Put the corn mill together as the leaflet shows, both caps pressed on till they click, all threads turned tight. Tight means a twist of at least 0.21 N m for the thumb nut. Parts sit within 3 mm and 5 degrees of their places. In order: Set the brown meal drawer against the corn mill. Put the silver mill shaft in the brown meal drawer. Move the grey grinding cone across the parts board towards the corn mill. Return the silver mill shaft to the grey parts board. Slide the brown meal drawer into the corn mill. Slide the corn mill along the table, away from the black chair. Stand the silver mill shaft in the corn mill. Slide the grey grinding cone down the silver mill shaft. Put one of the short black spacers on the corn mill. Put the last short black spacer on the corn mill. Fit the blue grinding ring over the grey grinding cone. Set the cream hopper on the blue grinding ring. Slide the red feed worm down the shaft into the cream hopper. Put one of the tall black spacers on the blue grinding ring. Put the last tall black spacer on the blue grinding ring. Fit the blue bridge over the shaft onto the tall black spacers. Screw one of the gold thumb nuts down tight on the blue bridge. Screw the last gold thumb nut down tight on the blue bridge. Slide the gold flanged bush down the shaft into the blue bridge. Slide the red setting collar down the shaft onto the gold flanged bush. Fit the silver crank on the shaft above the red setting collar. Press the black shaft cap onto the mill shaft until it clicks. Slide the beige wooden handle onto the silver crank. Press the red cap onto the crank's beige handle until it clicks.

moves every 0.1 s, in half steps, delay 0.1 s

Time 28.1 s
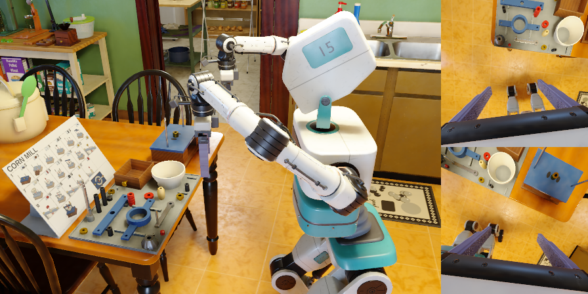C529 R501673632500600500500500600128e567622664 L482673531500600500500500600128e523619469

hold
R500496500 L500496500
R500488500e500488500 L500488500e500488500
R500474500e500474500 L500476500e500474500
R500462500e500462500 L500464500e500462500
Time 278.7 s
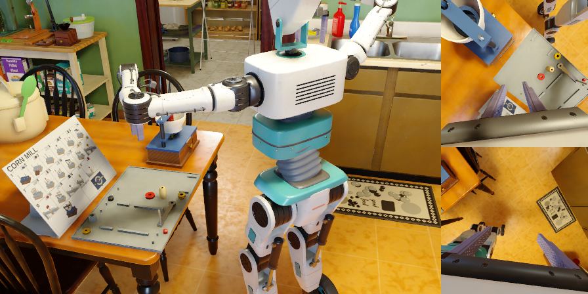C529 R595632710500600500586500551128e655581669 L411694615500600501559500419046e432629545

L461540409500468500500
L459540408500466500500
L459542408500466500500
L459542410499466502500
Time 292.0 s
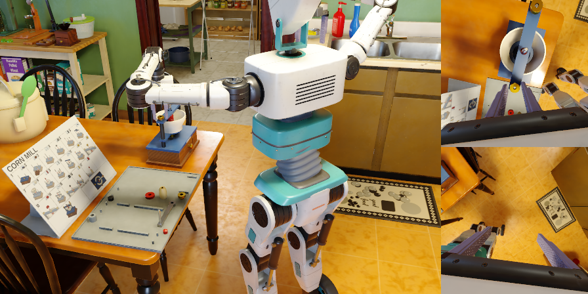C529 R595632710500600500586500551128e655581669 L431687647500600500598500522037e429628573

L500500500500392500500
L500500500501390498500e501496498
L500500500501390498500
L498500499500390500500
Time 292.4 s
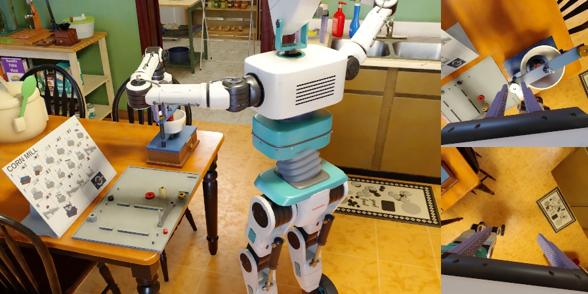C529 R595632710500600500586500551128e655581669 L431687647500600500550500586037e429629573

L498500499498390499500
L500500500500390500500e501496498
L502500501500390500500
L501500498500390500500
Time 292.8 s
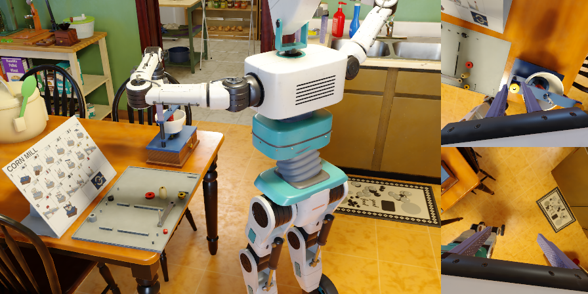C529 R595632710500600500586500551128e655581669 L431687647500600500470500595037e429628573

L500500500500396500463
L500500500500422500500
L500500500500450500500
L500500500500476500500
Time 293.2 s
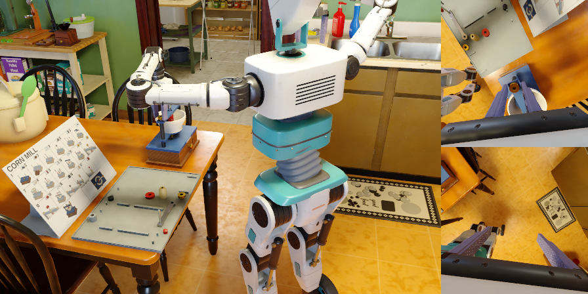C529 R595632710500600500586500551128e655581669 L431687647500600500414500551037e429629573

hold
hold
hold
hold
L500500500500522500500e501494498
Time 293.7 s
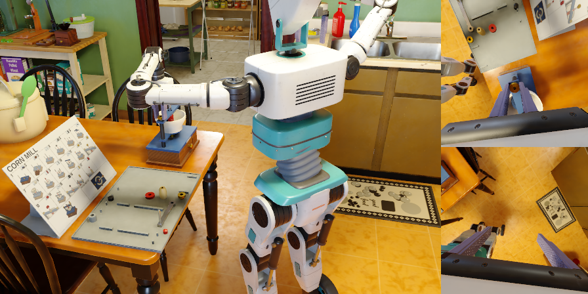C529 R595632710500600500586500551128e655581669 L431687647500600500409500542027e429629573

L500500500500550500500
L500500500500578500500
L500500500500598500500
L500500500500608500500e501496498
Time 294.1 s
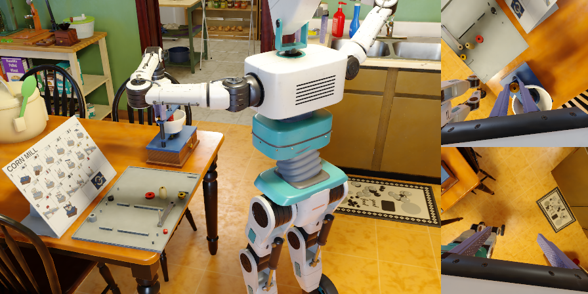C529 R595632710500600500586500551128e655581669 L431687647500600500436500577027e429629573

L500500500500610500500
L500500500500610500500
L500500500500610500500
L500500500500610500500
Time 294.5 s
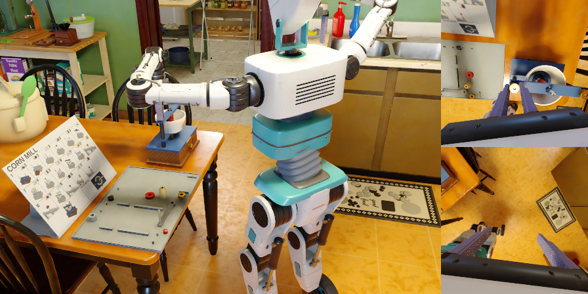C529 R595632710500600500586500551128e655581669 L431687647500600500513500599027e429628573

L500500500500610500500e502496496
L498500499501610498500
L499500497500610500500
L499500497500610500500
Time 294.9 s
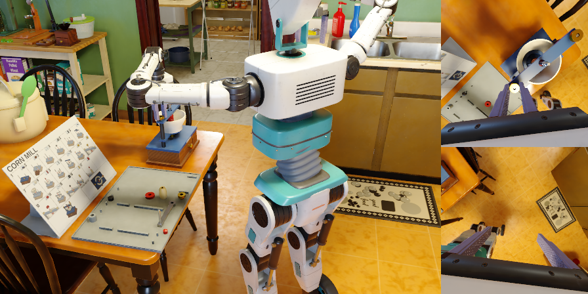C529 R595632710500600500586500551128e655581669 L431687647500600500582500558027e429628573

L499500497500610500500
L499500497500610500500e501496498
L499500497500610500500
L499500497500610500500
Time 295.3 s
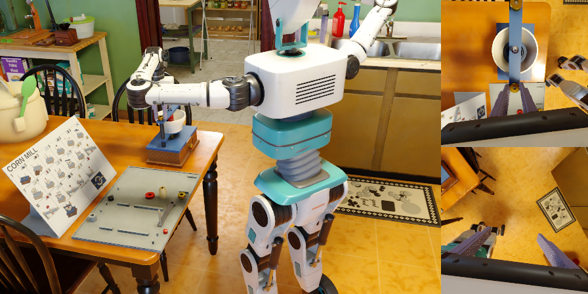C529 R595632710500600500586500551128e655581669 L432687647500600500598500479027e429629573

L498500499500608500500
L496500498500608500500
Re498500499 L496500498500610500500e501496498
L496500498500610500500
